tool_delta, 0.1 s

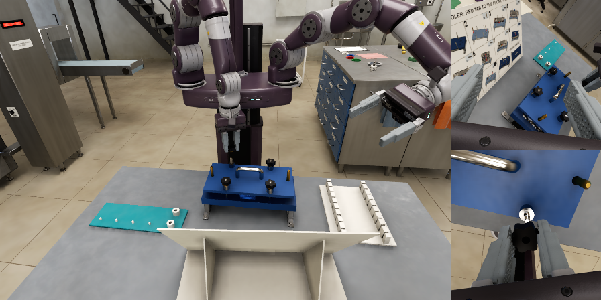R 0 453 761, 0 100 -1, -97 0 -25, 28. L 328 278 542, -89 40 -21, -34 -29 90, 94. Base. Camera 651, -2 52 85, 100 4 0

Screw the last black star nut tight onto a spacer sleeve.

R499501518500500500472 L500500500 B500500500
